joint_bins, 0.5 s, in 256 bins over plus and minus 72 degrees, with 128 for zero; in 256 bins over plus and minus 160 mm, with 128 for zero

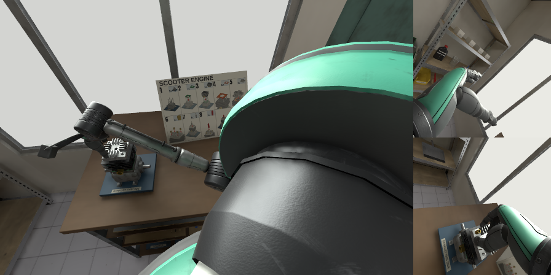R joints 22 14 -22 106 3 -85 27, 522 -142 203, 5 -1 -100, 100 -6 5, 14, tips 15 26 124, 15 68 125, 7 44 70, -10 41 64, -22 40 57. L joints -1 24 51 130 78 -65 55, 402 387 519, 63 -77 -9, -78 -61 -14, 96, tips 15 12 123, 21 -106 124, 4 -106 125, -13 -107 122, -28 -104 102. Torso joints 445. Base. Head -54 48. Camera 47 -64 643, 39 -55 -74, -81 -58 0

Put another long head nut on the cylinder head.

128 127 127 134 127 122 129 13 129 136 127 129 121 127 127 128 131 128 128 130 129 127 130 128 128 128 128 128 128 128 255 128 128 128 128 128 128 128 128 128 128 128 128 128 128 128 128 128 128 128 128 128
